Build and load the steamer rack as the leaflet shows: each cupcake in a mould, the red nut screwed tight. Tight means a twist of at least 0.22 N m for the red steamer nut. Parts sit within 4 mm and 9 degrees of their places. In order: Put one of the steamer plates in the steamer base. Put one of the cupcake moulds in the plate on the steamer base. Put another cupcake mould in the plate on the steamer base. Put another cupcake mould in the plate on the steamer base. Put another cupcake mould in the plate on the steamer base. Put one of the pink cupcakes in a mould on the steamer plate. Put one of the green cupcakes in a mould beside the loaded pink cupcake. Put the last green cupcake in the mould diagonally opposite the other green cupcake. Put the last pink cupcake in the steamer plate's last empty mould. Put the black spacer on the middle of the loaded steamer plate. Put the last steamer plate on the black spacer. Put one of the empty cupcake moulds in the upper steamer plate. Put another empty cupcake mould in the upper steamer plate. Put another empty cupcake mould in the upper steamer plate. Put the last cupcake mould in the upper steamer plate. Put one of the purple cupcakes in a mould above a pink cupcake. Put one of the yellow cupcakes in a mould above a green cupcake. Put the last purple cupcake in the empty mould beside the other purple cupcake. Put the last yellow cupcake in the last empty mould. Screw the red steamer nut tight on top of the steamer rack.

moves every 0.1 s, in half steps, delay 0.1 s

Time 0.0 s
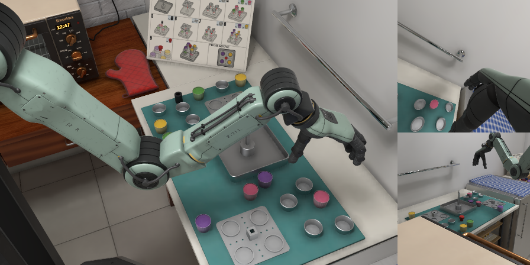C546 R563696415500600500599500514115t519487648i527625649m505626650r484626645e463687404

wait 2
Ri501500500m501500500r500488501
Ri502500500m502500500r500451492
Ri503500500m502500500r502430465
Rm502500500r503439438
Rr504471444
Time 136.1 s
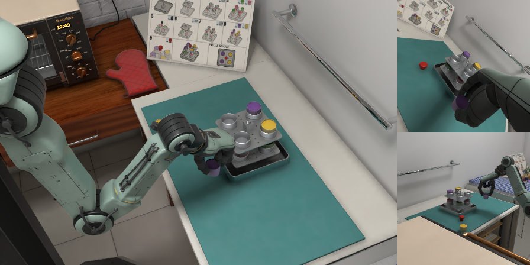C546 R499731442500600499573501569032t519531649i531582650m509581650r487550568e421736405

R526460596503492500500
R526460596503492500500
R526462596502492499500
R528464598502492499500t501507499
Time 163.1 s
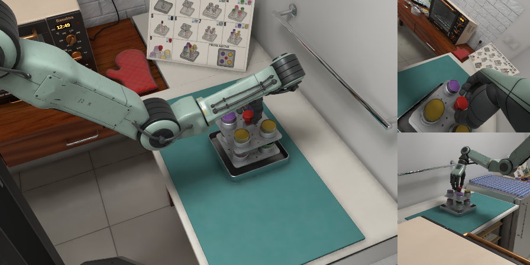C546 R526725480501600501444500583037t519528648i531584650m508584650r487549579e467678426

R500498497498496501500t500500501i500489500m500489500
R500500497498526501500t500502499i500499499m500501500
R502502499498554501500t501509497i499497498m500499498r500500498
R502502496500574500500t502518495i498495497m499497497r500500496
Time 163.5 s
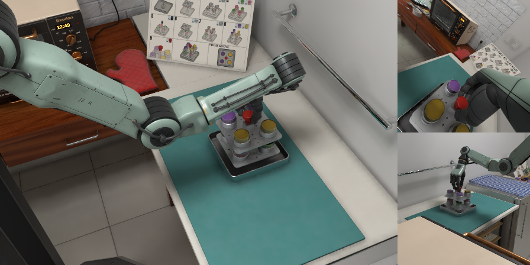C546 R526725480500600500452500588030t519530649i531578650m508578650r487549579e467678426

R500500497502584499500t503518496i498493498m499494498
R498498501502584499500i498490498m500493498r500500496
R498498501500580500500i499489497r500500497
R498500501500576500500t502515496r500500497
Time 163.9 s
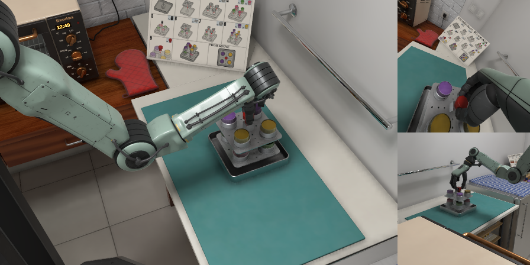C546 R526725480500600500512500599027t519533648i530579650m508578649r487549575e452689420

R498500501500574497500t502514497i499492498m500495498r500501497
R498500501500570497500t502512497i499493498m500496498r500501497
R500500500500568500500t503511498i499494499r500501497
R501500502500568500500t503510498m500497499r500501497
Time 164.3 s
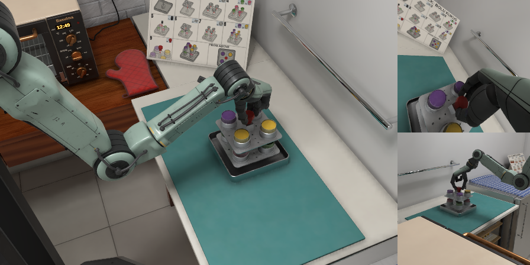C546 R526725480500600500563500577027t518532648i531579650m508578649r487550571e439695418

R500500503499568498500t503509498
R500500503499568498500i499495498r500501498
R500500503499566498500t503508498r500501499
R500500503497568500500m499498499
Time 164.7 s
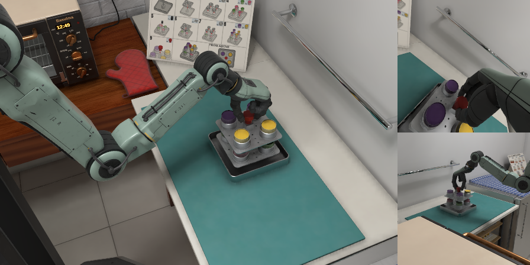C546 R526725480500600501594500535028t518531648i531578650m508578649r487551568e432697419

R501500502497570500500t503510498
R501498502499570498500t504513497i498493498m500496498
R500498503497572500500t504516496i498492498m500495498
R502498503498574501500t504517496
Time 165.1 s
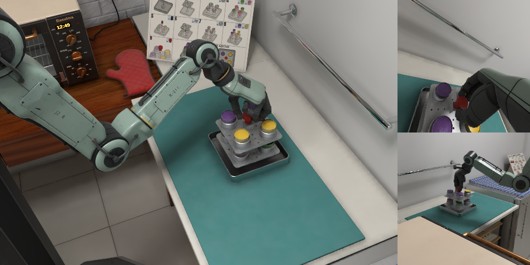C546 R526725480500600501597500474027t519532648i531578650m508578649r487551568e434694428

R502498503498578501500
R502498503498582501500
R502498503498574501500t502509498i499495499m500497499
R502498503498554501500t500501500i500499500m500499500
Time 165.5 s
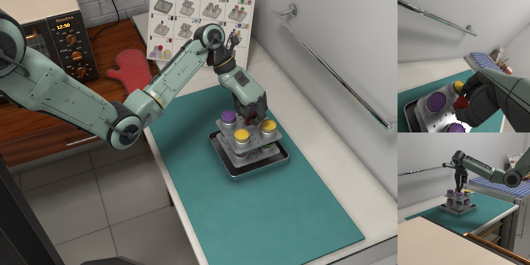C546 R526725480501600501566500425027t518532648i530578650m508578649r487551568e443687440

R503498500497532502500t501499500i500501500m500501500
hold
R501498502498490501500t502501500i500500499m500499500
R500500500498460501500m500499500
